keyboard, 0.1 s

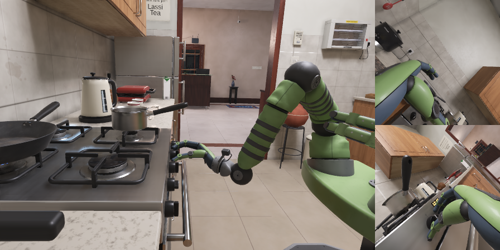R -36 313 823, -100 9 -4, -7 -34 94, 49, tips 15 9 146, 23 72 144, 6 73 144. L 262 87 347, -54 -13 83, 76 34 55, 118, tips 15 27 141, 23 -110 144, 6 -110 144. Camera 1147, 1 23 97, 100 -3 0

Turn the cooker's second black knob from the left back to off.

R> d8 k3 z2 thumb 0 -2 0 index 0 2 0 middle 0 2 0
